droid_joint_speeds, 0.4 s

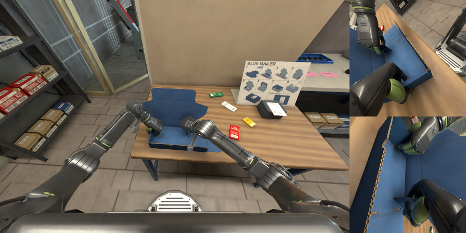R joints 27 27 -49 108 17 -65 -8, 486 -82 40, 36 -25 -90, 58 82 0, 0, tips 17 37 105, 20 50 108, 6 45 62, -11 43 56, -22 42 51. L joints 37 23 -39 87 60 -90 -57, 458 123 25, 2 22 -98, 5 97 22, 1, tips 17 -32 123, 18 -49 122, 6 -45 63, -10 -45 58, -22 -42 51. Torso joints 459. Base. Head 0 50. Camera 97 0 623, 64 0 -77, 0 -100 0

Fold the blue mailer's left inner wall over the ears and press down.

[0.00, 0.00, 0.00, 0.00, 0.00, 0.00, 0.00, 1.00, 0.000, 0.000, 0.000, 0.000, 0.000, 0.000, 0.000, 0.000, 0.000, 0.000, 0.000, 0.000, 0.000, 0.000, 0.000, 0.00, -0.01, -0.01, -0.02, -0.01, 0.02, -0.02, 1.00, -0.007, 0.017, 0.014, 0.000, 0.001, -0.003, 0.000, 0.000, 0.000, 0.000, 0.000, -0.003, 0.000, 0.000, 0.000, 0.000, 0.000, 0.000, 0.000, 0.00, 0.00]
